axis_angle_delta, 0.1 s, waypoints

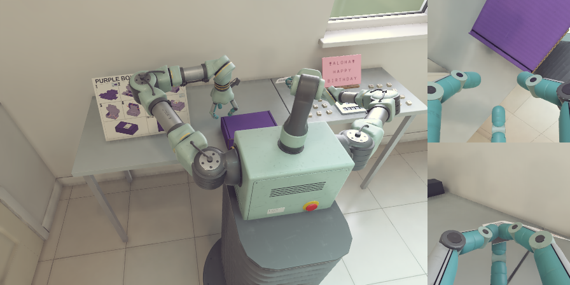R 703 -304 939, 78 61 -9, 50 -71 -50, 0, tips 0 -7 145, 6 3 146, -7 4 146. L 452 97 993, 17 -4 -99, -42 -91 -4, 50, tips 0 33 146, 28 -16 146, -28 -16 146. Base. Camera -427 261 1724, 69 -10 -72, -16 -99 -2

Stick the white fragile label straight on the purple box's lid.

right position: 0.2 0.5 0.0; rotation: -0.89 0.24 0.38 0.3; thumb: 0.0 0.6 -0.3; index: -1.0 -0.4 -0.6; middle: 1.1 -0.7 -0.7
left position: 0.2 0.5 -0.1; rotation: -0.62 0.67 -0.41 0.4; thumb: 0.0 0.0 0.0; index: 0.0 0.0 0.0; middle: 0.0 0.0 0.0
base: 0.1 0.1 0.1
